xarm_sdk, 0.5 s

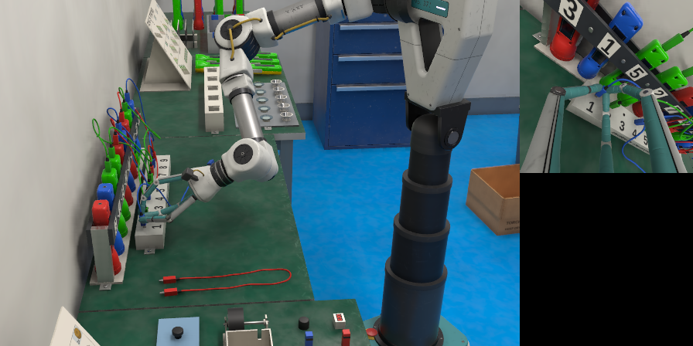R 674 -203 72, 76 -41 -51, -35 -91 21, 5, tips 0 -15 199, 5 3 197, -6 3 198. Base. Camera 1041 1111 863, -41 -79 -45, -89 46 0
arm.set_servo_cartesian([674.0, -203.3, 71.6, 157.7, -56.5, -2.4])
arm.set_gripper_position(27)
arm.move_thumb(0.0, -15.2, 198.7)
arm.move_index(5.1, 2.7, 197.1)
arm.move_middle(-5.8, 2.6, 197.7)
base.move(0.0, 0.0, 0.0)

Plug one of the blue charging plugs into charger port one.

arm.set_servo_cartesian([668.7, -202.0, 65.9, 158.0, -55.1, -2.1])
arm.set_gripper_position(100)
arm.move_thumb(0.0, 13.0, 187.5)
arm.move_index(-7.7, -18.2, 188.2)
arm.move_middle(4.3, -16.3, 189.6)
base.move(0.0, 0.1, 0.0)
